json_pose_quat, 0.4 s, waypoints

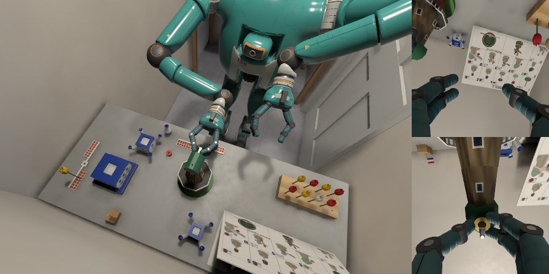R 605 -71 213, 100 -4 -1, 4 100 -1, 13, tips 0 -15 145, 12 16 146, -12 14 146. L 512 124 289, 86 7 -51, -15 98 -12, 63, tips 0 41 145, 12 -40 147, -12 -40 147. Base. Camera 856 23 832, -44 -13 -89, -34 94 3
{"right": {"position": [0.605, -0.071, 0.213], "rotation": [0.703, 0.014, 0.711, -0.018], "gripper": 0.013, "thumb": [0.000, -0.015, 0.145], "index": [0.012, 0.016, 0.146], "middle": [-0.012, 0.014, 0.146]}, "left": {"position": [0.512, 0.124, 0.289], "rotation": [0.494, -0.097, 0.864, -0.017], "gripper": 0.063, "thumb": [0.000, 0.041, 0.145], "index": [0.012, -0.040, 0.147], "middle": [-0.012, -0.040, 0.147]}, "base": [0.000, 0.000, 0.000]}

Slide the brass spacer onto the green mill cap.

{"right": {"position": [0.606, -0.072, 0.212], "rotation": [0.702, 0.015, 0.712, -0.019], "gripper": 0.022, "thumb": [0.000, -0.021, 0.145], "index": [0.012, 0.020, 0.146], "middle": [-0.012, 0.019, 0.146]}, "left": {"position": [0.513, 0.124, 0.289], "gripper": 0.064}}
